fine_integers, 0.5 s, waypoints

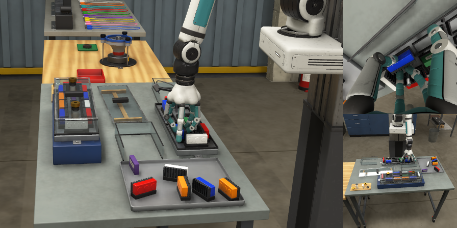R 454 138 911, 0 1 -100, -100 -9 -1, 23, tips 0 -20 147, 89 -29 145, 11 16 146, -11 16 146, -89 -29 145. Base. Camera 696 1819 1583, -11 -93 -35, -99 10 5
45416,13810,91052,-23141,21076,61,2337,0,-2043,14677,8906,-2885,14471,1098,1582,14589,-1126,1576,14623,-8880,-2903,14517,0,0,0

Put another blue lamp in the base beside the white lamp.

45462,13758,91160,-23141,21081,55,2664,0,-2137,14675,8916,-2880,14463,1196,1676,14618,-1193,1666,14609,-8956,-2915,14524,-10,5,1
